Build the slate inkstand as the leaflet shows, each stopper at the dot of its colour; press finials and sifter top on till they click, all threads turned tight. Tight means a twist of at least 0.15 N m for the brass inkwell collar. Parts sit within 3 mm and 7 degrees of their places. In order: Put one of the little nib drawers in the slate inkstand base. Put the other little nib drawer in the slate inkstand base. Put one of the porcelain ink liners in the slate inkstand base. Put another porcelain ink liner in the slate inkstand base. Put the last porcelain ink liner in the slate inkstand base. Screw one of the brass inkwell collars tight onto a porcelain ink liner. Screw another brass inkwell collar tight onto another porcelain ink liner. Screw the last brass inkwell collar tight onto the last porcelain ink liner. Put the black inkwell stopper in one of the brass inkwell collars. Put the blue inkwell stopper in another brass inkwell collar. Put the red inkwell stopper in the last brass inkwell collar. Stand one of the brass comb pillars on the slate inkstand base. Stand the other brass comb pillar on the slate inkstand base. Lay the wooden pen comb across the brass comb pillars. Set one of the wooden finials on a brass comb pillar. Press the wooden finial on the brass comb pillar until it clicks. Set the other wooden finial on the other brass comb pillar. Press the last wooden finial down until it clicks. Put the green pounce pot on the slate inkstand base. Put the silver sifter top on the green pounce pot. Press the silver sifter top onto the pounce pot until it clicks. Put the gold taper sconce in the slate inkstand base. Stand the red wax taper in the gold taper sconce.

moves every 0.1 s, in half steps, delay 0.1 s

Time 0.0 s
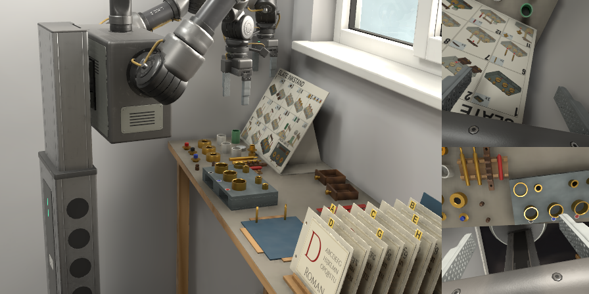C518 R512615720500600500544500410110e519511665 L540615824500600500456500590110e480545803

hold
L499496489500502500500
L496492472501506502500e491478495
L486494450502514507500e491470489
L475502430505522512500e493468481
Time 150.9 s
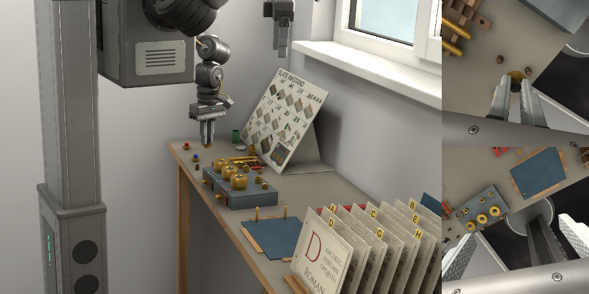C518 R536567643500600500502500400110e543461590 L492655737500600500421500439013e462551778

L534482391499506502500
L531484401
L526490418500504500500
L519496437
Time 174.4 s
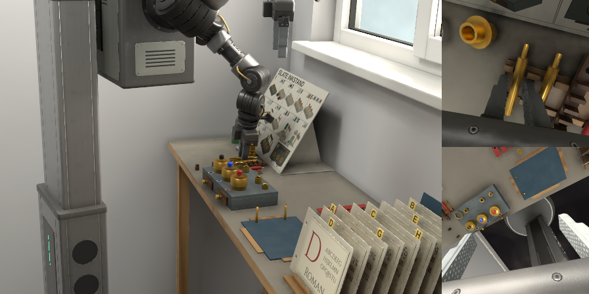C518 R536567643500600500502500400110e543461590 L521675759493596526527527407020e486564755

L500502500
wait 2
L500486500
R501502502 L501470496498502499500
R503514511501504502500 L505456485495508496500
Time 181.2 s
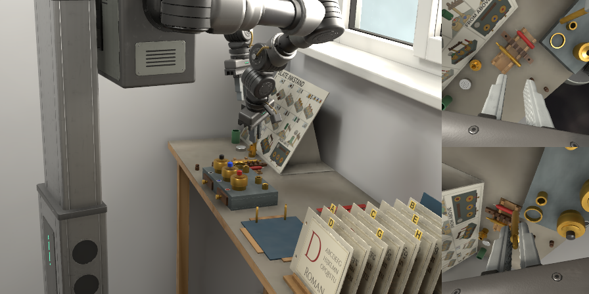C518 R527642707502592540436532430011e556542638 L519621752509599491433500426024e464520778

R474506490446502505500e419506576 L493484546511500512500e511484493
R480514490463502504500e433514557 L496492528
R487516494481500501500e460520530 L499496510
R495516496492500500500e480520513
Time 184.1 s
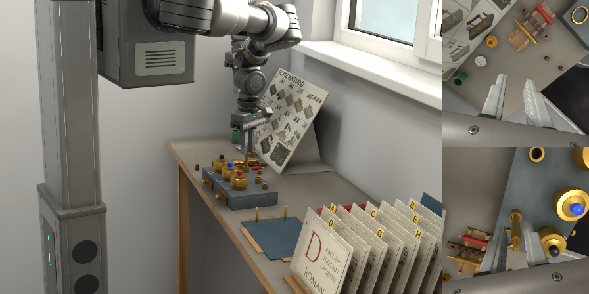C518 R522652706500600500435500424022e536552655 L517618763500600500433500426024e466517776

R501474498 L504520493500490500500
R501460498 L506536487500480500500
R500452500 L510550482500466500500
R509454490 L511558478500454500500
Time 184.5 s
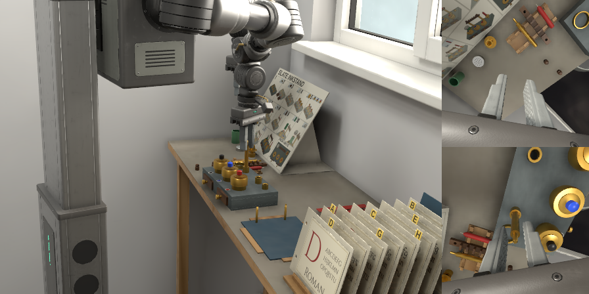C518 R522647706500600500435500424022e537549654 L518622761500600500439500421024e467520776

R528460475 L511564478500444500500
R553478455 L511564476500438500500
R574498439501500498500 L512564474500436500500
R591516427499500496500 L514562475500438500500
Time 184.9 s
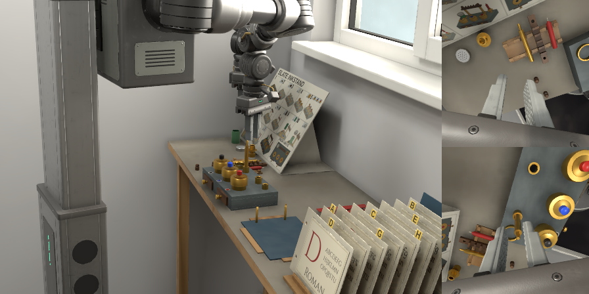C518 R527640701500600500435500424022e545543650 L520634757500600500472500404024e472531774

R597524425499500496500 L513564477500440500500
R596526428 L510560480502448501500e523548480
R593524434499500502500 L507556483500460500500
R585520440 L506546487501472498500
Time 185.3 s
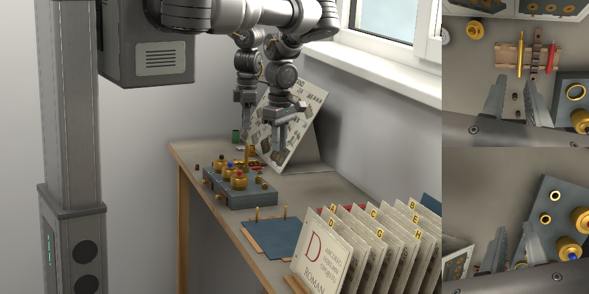C518 R546644687503600500435502424022e557543636 L523647752500600500514500401024e476542770

R571516450501500504500 L504536493501484498500
R553510463 L501522496
R540506472499500502500 L498510499500498500500
R522502483
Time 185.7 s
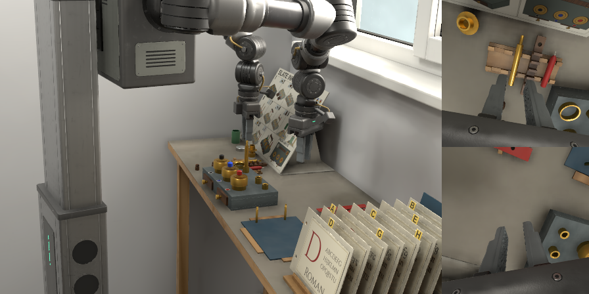C518 R561647676500600500435501424022e564544625 L523655750500600500527500404024e478548768

R510500495
hold
hold
hold
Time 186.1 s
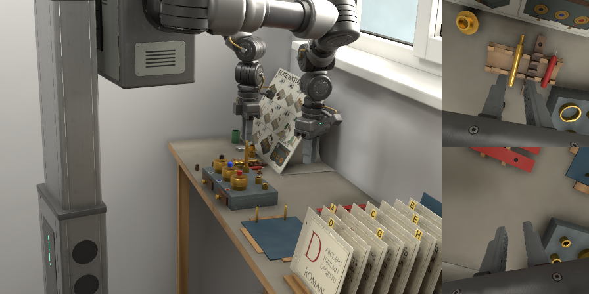C518 R564648674500600500435500424022e565544623 L523655751500600500528500404024e478548768

hold
L500512500
L500526500
L501540498
L501548498
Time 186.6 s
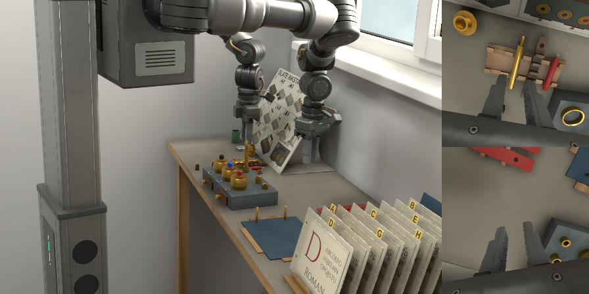C518 R564648674500600500435500424022e565544623 L523659751500600500528500404024e478550767

L501554498
L501556498
L500550500
L500544500
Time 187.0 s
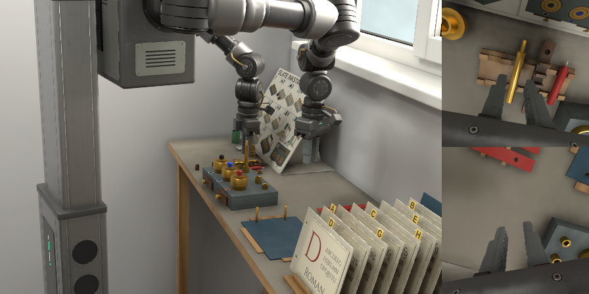C518 R564648674500600500435500424022e565544623 L524670750500600500528500404024e480558764

L498532499
L499520498
L500508500
hold
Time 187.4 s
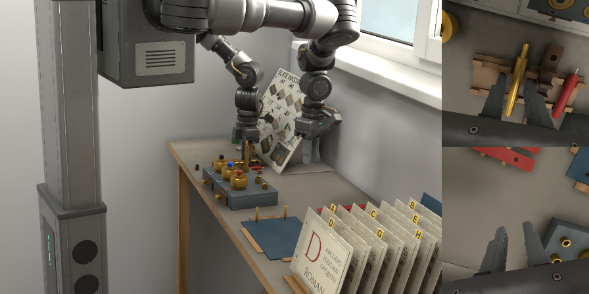C518 R564648674500600500435500424022e565544623 L524676750500600500528500404024e480563761

hold
L500500500500502500483
hold
L500500500500500500500
hold
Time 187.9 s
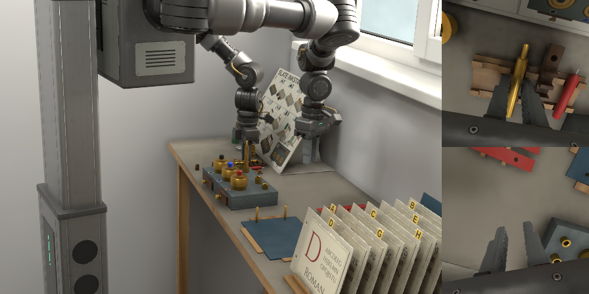C518 R564648674500600500435500424022e565544623 L524676750500600500527500404011e481563761

hold
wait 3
L501482498
R498498499 L501462498500502500500
R492492498503508503500 L502438492497508495500
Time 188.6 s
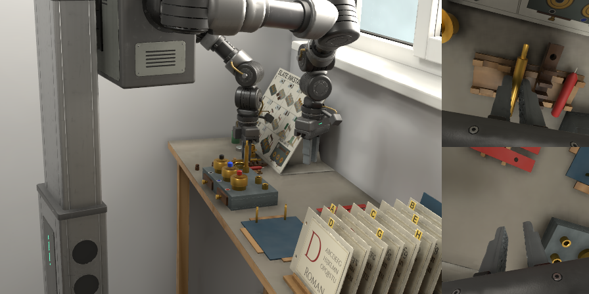C518 R564648674500600500435500424022e565544623 L524674750500600500527500404011e480563762

R485486494507518506508 L501422484492514491500e476440539
R478478491509532513500 L503410468489522486500e469434543
R471474491511542518500 L504404451486528483500e467436540
R469470491512552524500 L504410437485532479500e465450535
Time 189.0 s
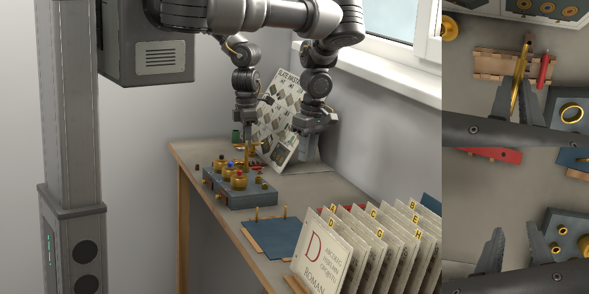C518 R561644673494600505424499435030e568543618 L524658746507600494515493401011e476552769

R469470491512558529500 L506418429486534477500e466456530
R471470491511562533500 L507428421487536473500
R471470491509562534500 L508434417488536471500
R471468491506560537500 L508442411488536471500
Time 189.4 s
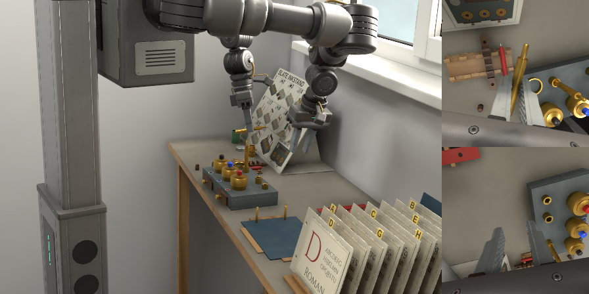C518 R555638672479596519405485471030e572546604 L525641731522596482489484402011e469542775

R471470493503558540500 L506450408488536469500
R473472494500558542500 L506460404491534468500
R473470494500556544500 L506468402491534466500e499520498
R469468491497554545500 L506482395493532467500e509532490
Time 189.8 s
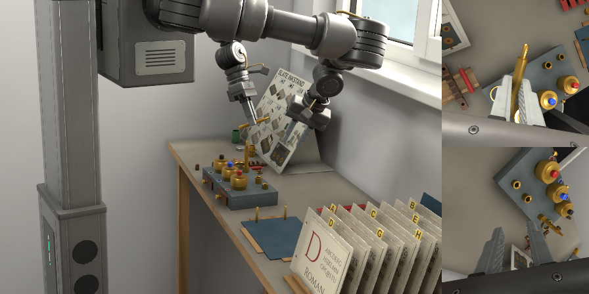C518 R549632670464588532409459510030e574552590 L527632712536588469461483409011e466542777

R469466491495550546500 L505494393496530465500e515546484
R469468491493542544500 L506510395497526468500
R471472493493534538500 L505524406498522472500
R473482498494526527500 L502532421497518476500
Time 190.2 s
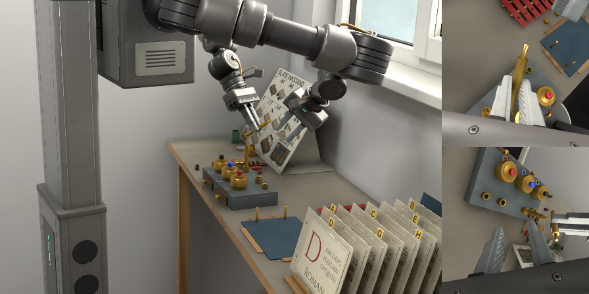C518 R543625668451576543435435539030e573558579 L528632690547577458441493420011e469551773

R474494503496518520500 L501536440499512481500
R479506508 L500532458500508487500
R482514511 L500526471500504492500
L500514485499502496500
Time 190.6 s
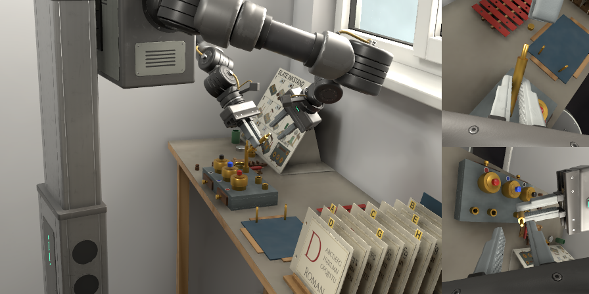C518 R538625669447571547447429547030e572562575 L529638679552571453434500425011e471565768

R497506503
hold
R498500499
R498500499 L500500500
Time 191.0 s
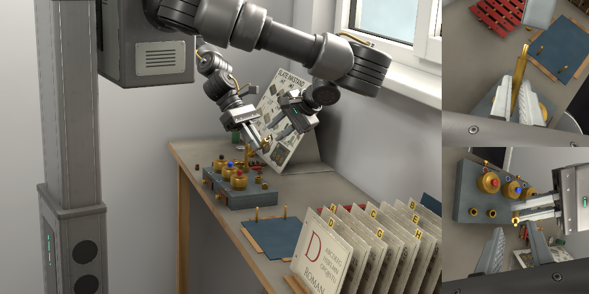C518 R537626670447571547447429547030e572563576 L529639677553570453433500425011e471567767

R494506505
R488516511
R482526518
R477532522
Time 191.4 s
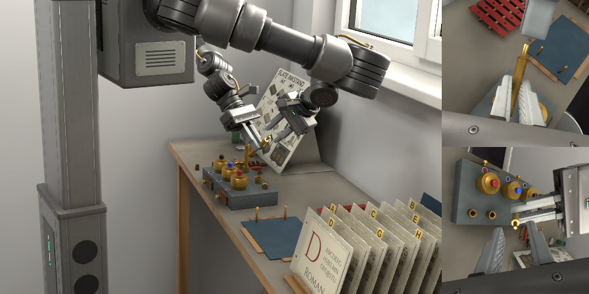C518 R536628671447571547447429547030e571564577 L529639677553571453433500425011e471567767

R477532522
R478528518
R483520514
R489514509
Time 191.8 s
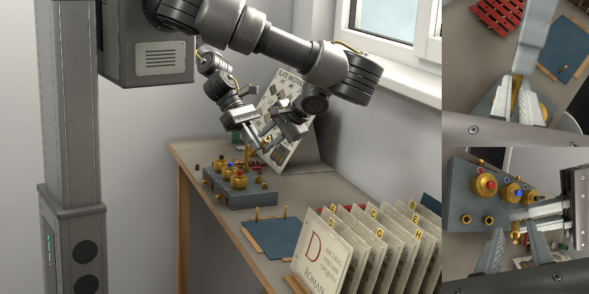C518 R531634675447571547447429547030e570569582 L529639678553571453433500425011e471567767

hold
hold
R500500500500500500477
hold
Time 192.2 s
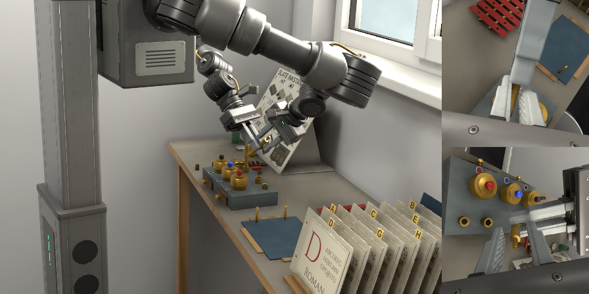C518 R530635676447571547447429547030e569570583 L529639677553571453433500425011e471567767

hold
R498500499
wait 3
L500500500500500500513
hold
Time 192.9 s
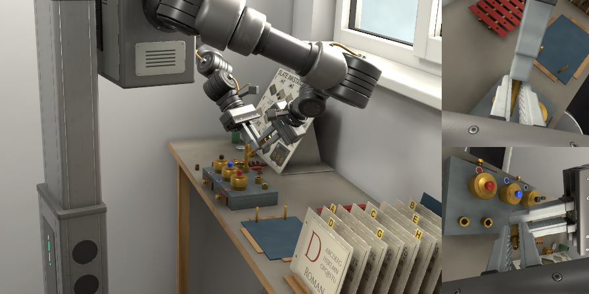C518 R530636676448571547447429547011e569570584 L529639677553571453433500426011e471567767

hold
hold
L498498501
L489488507
